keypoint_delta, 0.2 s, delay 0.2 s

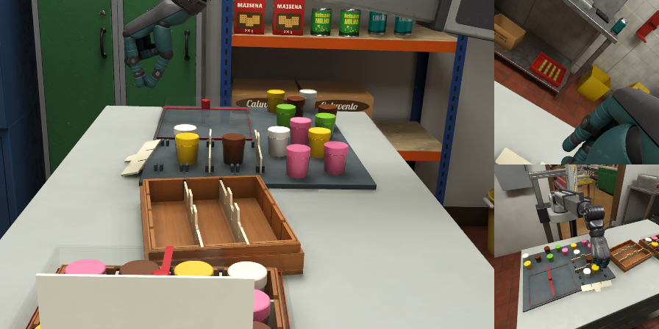R -158 207 1004, -1 100 0, -99 -1 14, 0, tips 15 41 122, 23 59 122, 6 51 121, -8 30 70, -17 31 62. Base. Camera 1240, 1 33 94, 100 -3 0

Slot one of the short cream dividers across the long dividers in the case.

R500500500561501492439499509t500451501i492545497m500485467r500500506l500501505 B500500500
